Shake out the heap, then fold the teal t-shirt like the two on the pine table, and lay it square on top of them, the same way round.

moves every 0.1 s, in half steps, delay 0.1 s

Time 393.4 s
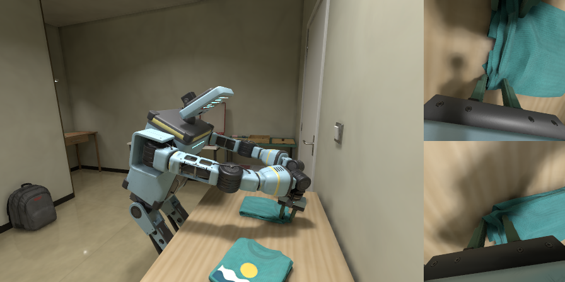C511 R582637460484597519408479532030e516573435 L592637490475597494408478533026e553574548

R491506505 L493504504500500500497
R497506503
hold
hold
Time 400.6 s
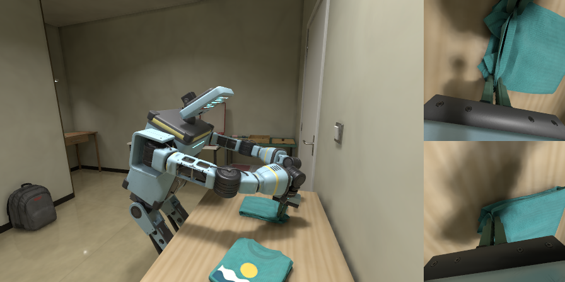C511 R576634461482596519409476533004e513574427 L589634491476597493408479533007e555574557

R496506499
L500502500
hold
hold
hold
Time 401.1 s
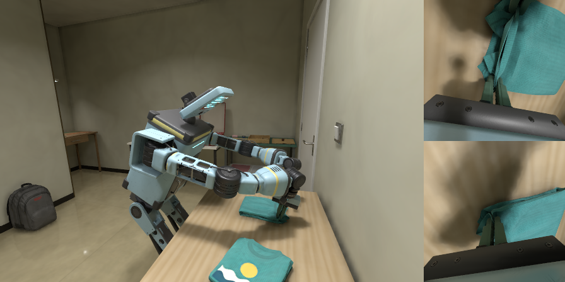C511 R575635461481596519409475533004e513574427 L589635491476597493408479533007e555575556

R502500499500500500516
R506500498
R508498498
R508498498
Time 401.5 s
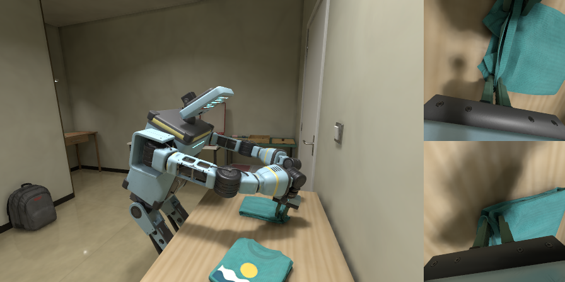C511 R576635461481596519409475533020e513574428 L589635491476597493408479533007e555575556

hold
R501500498
hold
hold
hold
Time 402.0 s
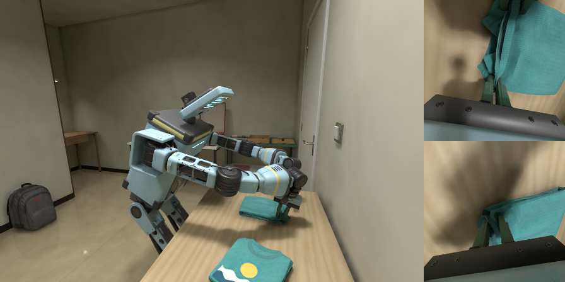C511 R577635460481596519409475533020e514574429 L589635491476597493408479533007e555575556

hold
R506500498498500499500
R513498496
R521494494497498497500
R526492491495498495500
R528490490
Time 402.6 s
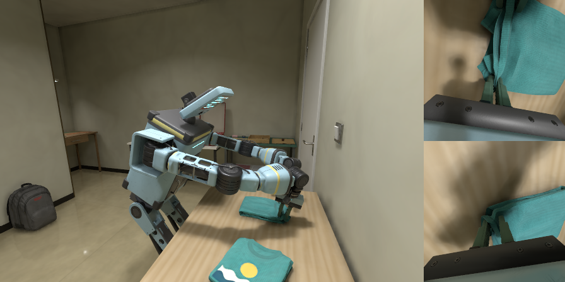C511 R580634459482597517408477533020e515572432 L589635491476597493408479533007e555575556

R525486491496500499500
R513480494496500499500
R503476495
R498478494498500501500
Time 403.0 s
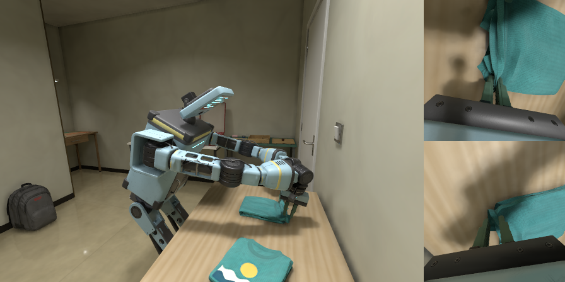C511 R584631458483598514408479533020e518569438 L589635491476597493408479533007e555575556

R499480496498500501500
hold
hold
R500500500
